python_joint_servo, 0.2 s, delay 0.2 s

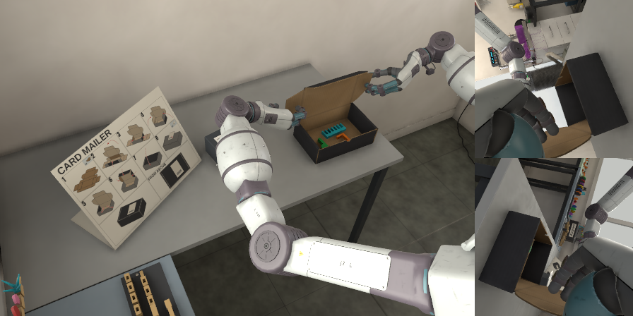R joints 67 35 -25 66 111 -84 -153, 859 -247 161, 66 64 -39, -71 71 -4, 54, tips 21 21 154, 30 95 155, 6 95 155. L joints 74 29 -38 63 115 -78 -154, 879 104 157, 59 -71 -38, 78 63 3, 54, tips 22 -21 153, 30 -95 154, 6 -95 154. Torso joints 486. Base. Camera 42 733 1081, 59 -31 -75, -47 -88 0
right.servo_j([1.168, 0.616, -0.431, 1.158, 1.945, -1.462, -2.673])
right.gripper.move(0.054)
right.move_thumb(0.021, 0.021, 0.154)
right.move_index(0.030, 0.095, 0.155)
right.move_middle(0.006, 0.095, 0.155)
left.servo_j([1.289, 0.499, -0.663, 1.102, 2.007, -1.364, -2.694])
left.gripper.move(0.054)
left.move_thumb(0.022, -0.021, 0.153)
left.move_index(0.030, -0.095, 0.154)
left.move_middle(0.006, -0.095, 0.154)
torso.move(0.486)
base.move(0.000, 0.000, 0.000)

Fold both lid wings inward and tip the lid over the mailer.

right.servo_j([1.076, 0.625, -0.438, 1.364, 1.849, -1.197, -2.495])
right.gripper.move(0.042)
right.move_thumb(0.022, 0.028, 0.153)
right.move_index(0.029, 0.090, 0.154)
right.move_middle(0.006, 0.092, 0.154)
left.servo_j([1.216, 0.518, -0.676, 1.303, 1.897, -1.100, -2.501])
left.gripper.move(0.043)
left.move_thumb(0.022, -0.028, 0.153)
left.move_index(0.030, -0.092, 0.154)
left.move_middle(0.006, -0.092, 0.154)
